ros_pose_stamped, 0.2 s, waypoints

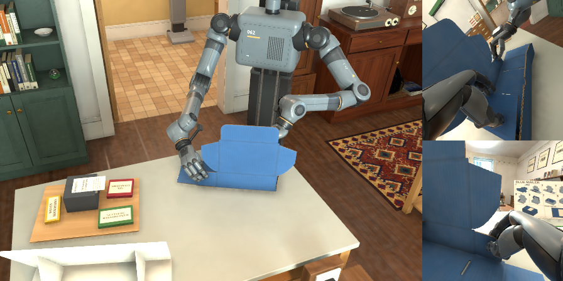R 698 -64 855, 11 67 -73, 92 21 32, 0, tips 17 38 123, 24 52 125, 6 50 122, -13 48 120. L 547 131 900, 7 -3 -100, -82 57 -7, 54, tips 16 -12 124, 27 -83 125, 6 -83 125, -13 -40 67. Base. Camera 1755 355 1829, -76 -28 -58, -36 93 1
right_pose: {position: {x: 0.6977, y: -0.0644, z: 0.8548}, orientation: {x: -0.537, y: -0.759, z: -0.329, w: 0.163}}
right_gripper: {position: 0.0000}
right_thumb: {thumb_x: 0.0167, thumb_y: 0.0380, thumb_z: 0.1229}
right_index: {index_x: 0.0240, index_y: 0.0523, index_z: 0.1245}
right_middle: {middle_x: 0.0056, middle_y: 0.0503, middle_z: 0.1219}
right_ring: {ring_x: -0.0127, ring_y: 0.0479, ring_z: 0.1198}
left_pose: {position: {x: 0.5468, y: 0.1312, z: 0.9004}, orientation: {x: -0.464, y: 0.885, z: -0.029, w: 0.023}}
left_gripper: {position: 0.0541}
left_thumb: {thumb_x: 0.0164, thumb_y: -0.0121, thumb_z: 0.1238}
left_index: {index_x: 0.0268, index_y: -0.0825, index_z: 0.1251}
left_middle: {middle_x: 0.0056, middle_y: -0.0830, middle_z: 0.1248}
left_ring: {ring_x: -0.0131, ring_y: -0.0402, ring_z: 0.0666}
base: {forward: 0.0000, left: 0.0000, turn_left: 0.000}

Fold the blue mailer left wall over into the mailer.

right_pose: {position: {x: 0.6966, y: -0.0645, z: 0.8443}, orientation: {x: -0.538, y: -0.760, z: -0.325, w: 0.165}}
right_thumb: {thumb_x: 0.0196, thumb_y: 0.0672, thumb_z: 0.1089}
right_index: {index_x: 0.0209, index_y: 0.0242, index_z: 0.1076}
right_middle: {middle_x: 0.0056, middle_y: 0.0426, middle_z: 0.1182}
right_ring: {ring_x: -0.0126, ring_y: 0.0459, ring_z: 0.1184}
left_pose: {position: {x: 0.5514, y: 0.1356, z: 0.8966}, orientation: {x: -0.532, y: 0.847, z: -0.015, w: 0.018}}
left_gripper: {position: 0.0543}
left_thumb: {thumb_x: 0.0184, thumb_y: -0.0120, thumb_z: 0.1238}
left_index: {index_x: 0.0264, index_y: -0.0827, index_z: 0.1251}
left_middle: {middle_x: 0.0056, middle_y: -0.0835, middle_z: 0.1248}
left_ring: {ring_x: -0.0133, ring_y: -0.0404, ring_z: 0.0662}
